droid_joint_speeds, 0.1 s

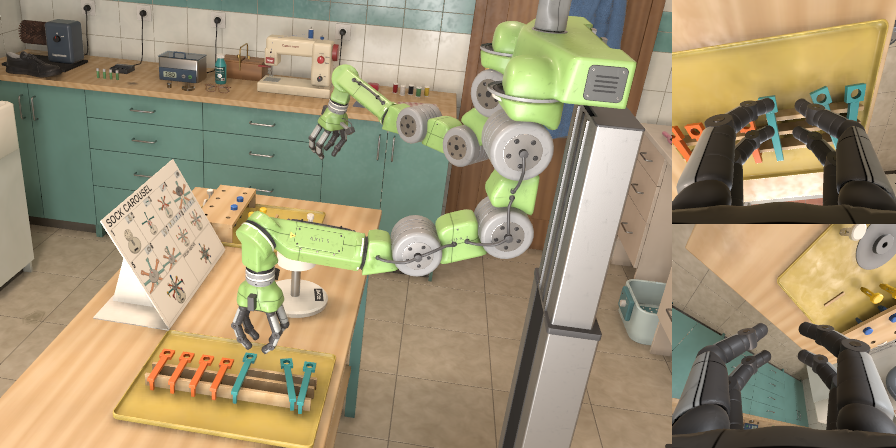R joints 40 25 55 26 37 -110 -55, 558 -592 1087, 22 -16 -96, 63 78 2, 34, tips 18 -25 146, 18 24 146, -18 25 146, -18 -24 147. L joints 8 -1 60 38 42 -121 25, 541 256 948, -2 -1 -100, -99 16 2, 22, tips 19 19 146, 18 -19 146, -18 -19 146, -18 19 147. Torso joints 838. Base. Camera 248 1449 1809, 11 -90 -43, -99 -16 7

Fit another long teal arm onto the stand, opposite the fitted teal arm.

[0.00, 0.01, -0.01, 0.00, 0.00, 0.00, 0.00, 0.73, 0.000, 0.000, 0.000, 0.000, 0.000, 0.000, 0.000, 0.000, 0.000, 0.000, 0.000, 0.000, 0.29, 0.45, -0.38, -0.25, -0.19, 0.31, -0.02, 0.82, 0.000, 0.000, 0.000, 0.000, 0.000, 0.000, 0.000, 0.000, 0.000, 0.000, 0.000, 0.000, 0.000, 0.000, 0.000, 0.00]
